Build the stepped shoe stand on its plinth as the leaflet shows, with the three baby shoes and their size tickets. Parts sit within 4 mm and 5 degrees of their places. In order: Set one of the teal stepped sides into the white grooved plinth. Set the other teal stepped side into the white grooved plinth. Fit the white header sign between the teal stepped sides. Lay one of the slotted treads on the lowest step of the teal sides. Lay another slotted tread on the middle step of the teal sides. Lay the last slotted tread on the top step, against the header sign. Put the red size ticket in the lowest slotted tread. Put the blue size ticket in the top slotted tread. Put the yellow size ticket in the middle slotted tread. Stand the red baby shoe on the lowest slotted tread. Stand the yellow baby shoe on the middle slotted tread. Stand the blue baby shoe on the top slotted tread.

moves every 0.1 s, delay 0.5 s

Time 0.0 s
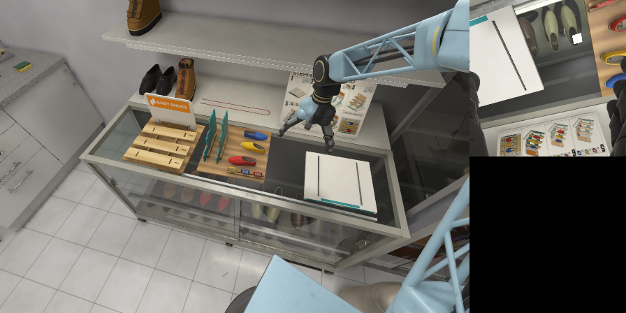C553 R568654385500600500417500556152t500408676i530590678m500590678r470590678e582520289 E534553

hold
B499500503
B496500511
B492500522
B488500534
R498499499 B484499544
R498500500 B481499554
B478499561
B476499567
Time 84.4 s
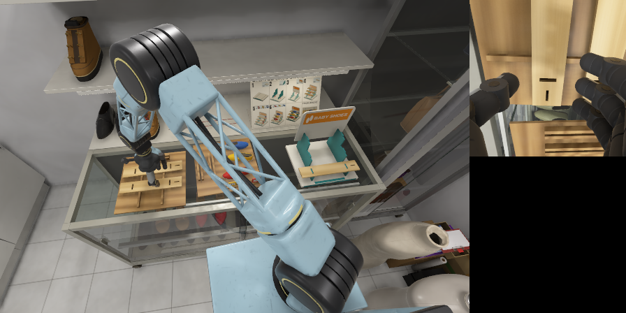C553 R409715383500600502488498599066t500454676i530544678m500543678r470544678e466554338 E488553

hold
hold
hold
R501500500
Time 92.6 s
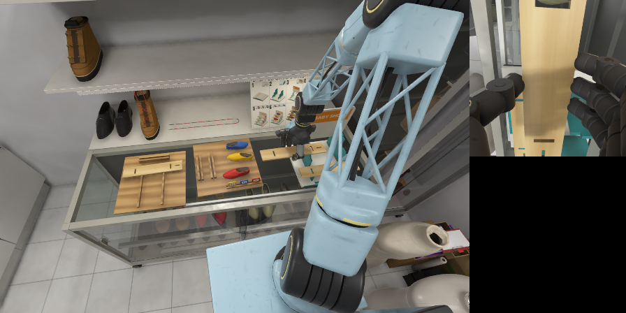C553 R570695402500600502484498599052t500461676i530537678m500537678r470536678e566525342 E488553

R541518506e525518509
R527523506e518520513
R514523508e511518515
R504520509e505516516
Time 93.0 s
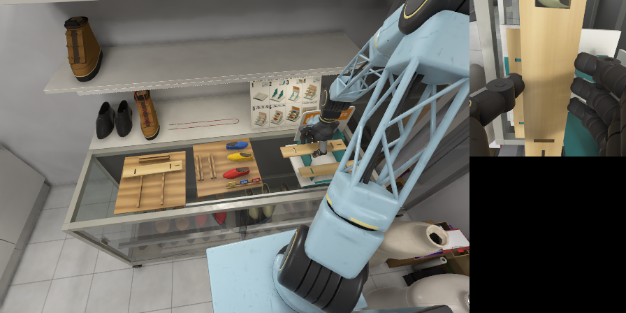C553 R593693405500600502484498599052t500461676i530537678m500537678r470536678e581528338 E488553

R500516508e501512514
R499510504e500507508
Re499502503
hold
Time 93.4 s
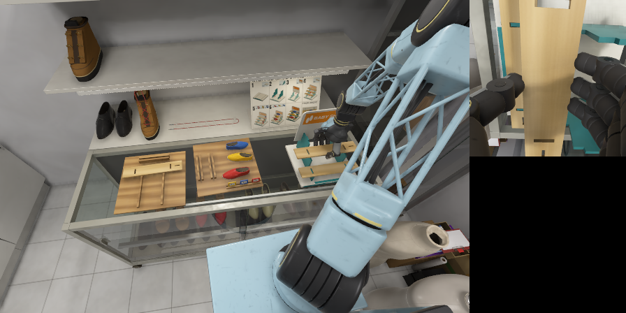C553 R608701408499600502484498599052t500461676i530537678m500537678r470536678e592535341 E488553

hold
hold
hold
R499499500
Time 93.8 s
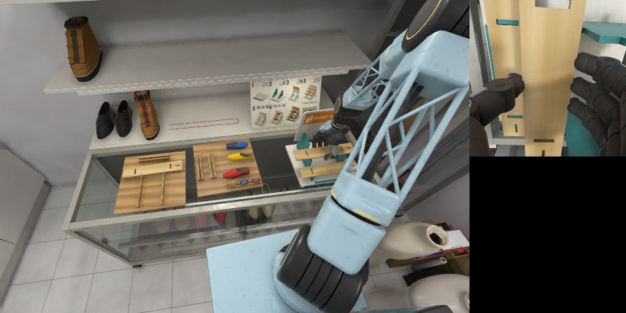C553 R608707410500600502484498599052t500461676i530537678m500537678r470536678e594540346 E488553

hold
hold
hold
R506501503500499501500
R513503506
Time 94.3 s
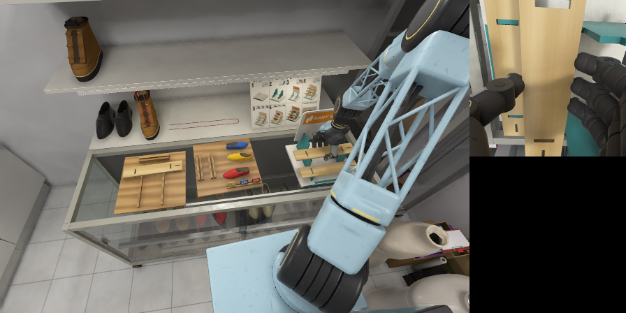C553 R608707410500600502484498599052t500461676i530537678m500537678r470536678e594540347 E488553

R516505507500500501500
R512505506500500501500
R506505504
R502506501
R501506500
